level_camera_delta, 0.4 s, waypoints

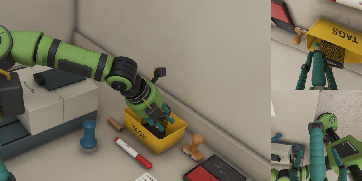R -154 302 227, 0 100 0, -6 0 -100, 102. L 143 515 634, 58 77 27, -81 55 17, 28. Camera 602, 7 55 83, 99 -12 0

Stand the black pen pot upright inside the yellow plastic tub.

R500500500 L468448485500500500540
